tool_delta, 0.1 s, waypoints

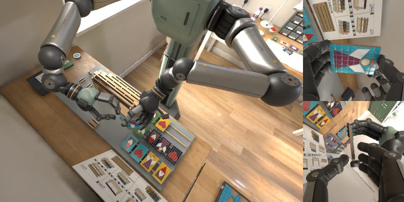R -90 547 254, 87 42 -28, 50 -63 59, 16, tips 0 -18 144, 23 16 147, 0 16 146, -23 16 146. L -15 576 225, -57 61 -55, -54 -78 -32, 83, tips 0 52 145, 23 -48 147, 0 -48 147, -23 -49 146. Base. Camera 1742, 9 86 50, 99 -11 0

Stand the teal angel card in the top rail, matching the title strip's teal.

R500501501500501500501t500501500i500500500m500499500r500499500 L498505500499500500486t500469496i500518499m500518499r500517499 B500500500
